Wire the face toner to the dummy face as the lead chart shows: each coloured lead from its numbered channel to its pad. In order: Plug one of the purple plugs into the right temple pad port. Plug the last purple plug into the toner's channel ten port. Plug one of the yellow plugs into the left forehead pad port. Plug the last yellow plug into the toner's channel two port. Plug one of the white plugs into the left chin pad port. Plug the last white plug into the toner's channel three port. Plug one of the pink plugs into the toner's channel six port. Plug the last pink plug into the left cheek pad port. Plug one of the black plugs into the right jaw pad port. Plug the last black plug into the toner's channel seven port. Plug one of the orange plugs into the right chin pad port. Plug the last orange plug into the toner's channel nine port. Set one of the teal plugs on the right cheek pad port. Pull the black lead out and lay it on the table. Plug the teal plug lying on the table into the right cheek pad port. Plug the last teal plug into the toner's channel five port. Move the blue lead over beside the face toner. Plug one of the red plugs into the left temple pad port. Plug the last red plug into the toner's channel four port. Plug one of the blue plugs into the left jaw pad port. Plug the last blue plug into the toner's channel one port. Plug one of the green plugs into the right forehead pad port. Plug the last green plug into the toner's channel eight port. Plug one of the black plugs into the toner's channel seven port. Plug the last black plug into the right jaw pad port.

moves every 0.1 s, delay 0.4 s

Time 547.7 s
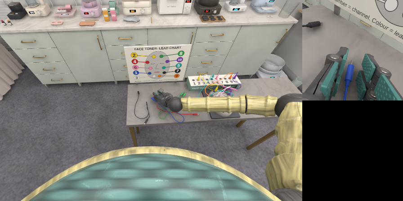C553 R511697404461554574589500546021e636619322

R500506499
hold
R500505500500500499494
R500505500499500499494
R500505500499500500494
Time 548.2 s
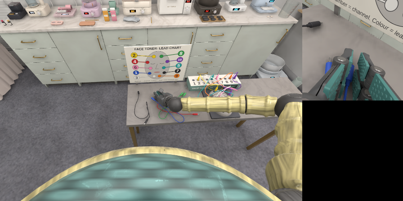C553 R511698404461554574589500546012e636619322

hold
hold
hold
R500505500499500500510
R500505500499500500509
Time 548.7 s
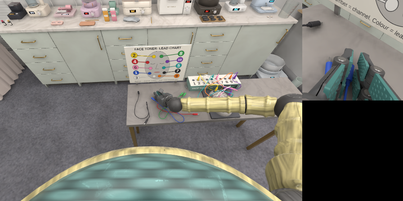C553 R511698404461554575589500546011e636620322

hold
hold
R500502500
R500492500
R502479498
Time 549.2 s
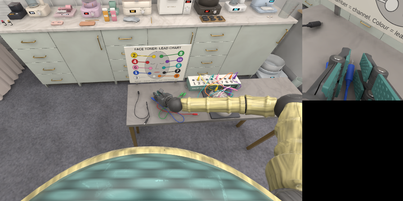C553 R511698404461554575589500546019e636620322

R509470491498501498500
R518472482495501497524
R526479475490501495500
R532487470486501493500
R534492467485501492500
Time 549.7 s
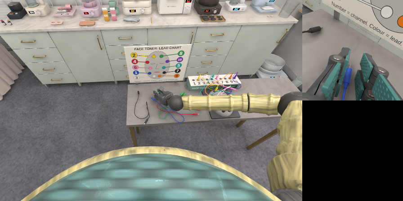C553 R512690402462555574589500546020e639614322

R535496466484501492500
R536498466484501492500e518469485
R536500467484501492500e517473484
R536504467484501492500e515478484
R533507469486500493500
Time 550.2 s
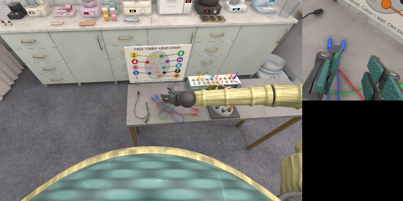C553 R529683386471575560590500544044e650593316

R526511473491500495500
R519515481495501497500
R510518490
R503516497
R499509500
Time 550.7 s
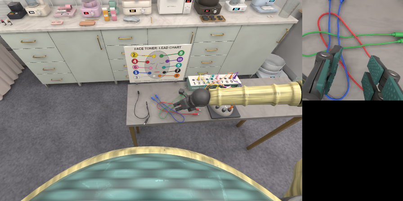C553 R547685369481589541590500543044e659583306

hold
hold
hold
R501505500500500500472
R501511500
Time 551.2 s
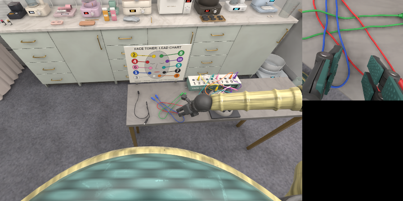C553 R549691366482590539591500542044e660586305

R500513500
R499513500
R499512500
R500509500
R500505500
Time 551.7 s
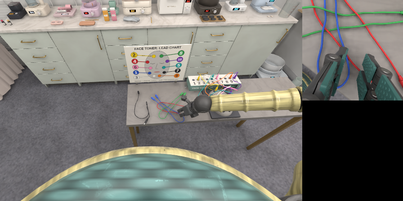C553 R549694366482590539591500542018e659587305

R500504499500500500492
R500504499499500500492
R499504499499500500488
hold
hold
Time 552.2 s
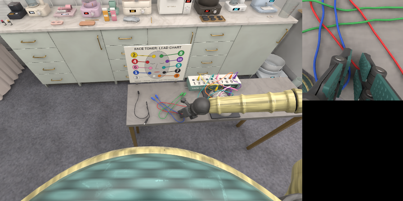C553 R550698367482590539591500542012e658589307

hold
R504495494
R512487489
R521475485497500499500
R527467482494500497500e520478470
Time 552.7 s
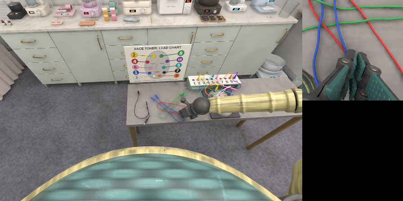C553 R550698367483591539591499542003e658589307

R530462484491500495500
R532460486489500494500
R533458487488499494500
R533458487488499494500
R533457488488500494500
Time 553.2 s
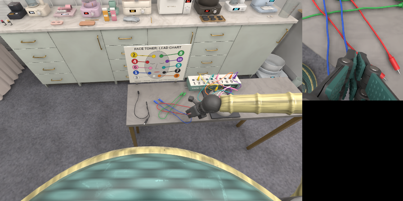C553 R561685359485594532591500542003e667580293

R533458489489500494500
R530462490489500495500e508493477
R525467491490500495500e507496482
R520475493492500496500
R514481496495500497500
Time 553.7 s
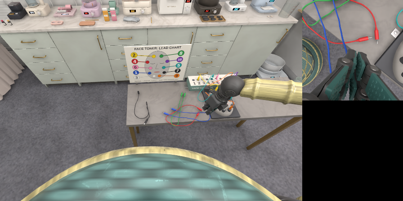C553 R578664352493599514591500542003e673570279

R507490497497500498500
R502496499
hold
hold
hold
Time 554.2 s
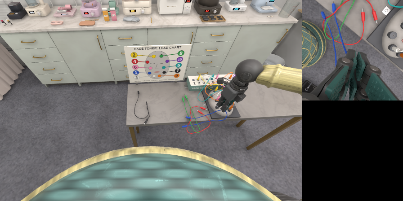C553 R589650348499600501591500542003e677568269

hold
hold
hold
hold
hold
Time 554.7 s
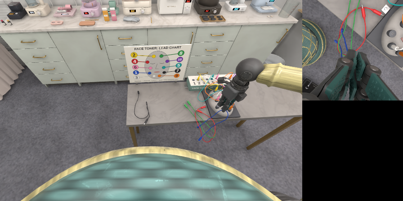C553 R589650348500600500591500542003e676568269

hold
hold
hold
hold
hold
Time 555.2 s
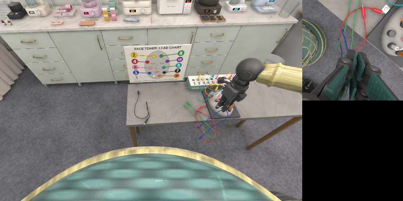C553 R589650348500600500591500542003e677568269

R500496500
R502492501
R503487501
R504484501
R505481501
R505479501
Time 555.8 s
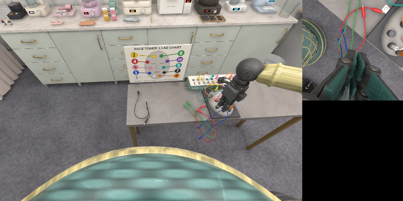C553 R590649348500600501591500542003e677567268

R505478502
R505478502
R506478502
R506478502
R506479501
